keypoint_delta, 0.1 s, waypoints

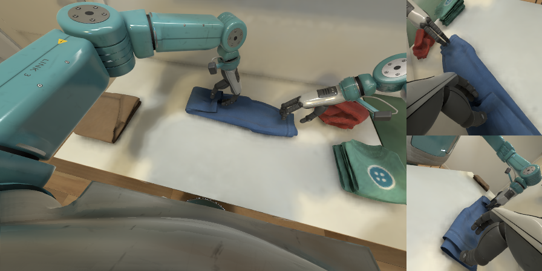R 322 395 280, -7 100 1, -97 -7 21, 52, tips 15 13 124, 21 81 125, 4 80 125. L 62 400 373, -46 88 10, -86 -47 18, 37, tips 15 -21 124, 21 -72 125, 4 -73 125. Base. Head 12 62. Camera 452, 0 88 47, 100 0 0

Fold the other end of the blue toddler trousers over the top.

R501501500504500499496500501t500500500i500500500m500499500 L492485503505506495516505496t500501500i500500500m500499501 B500500500 E499498
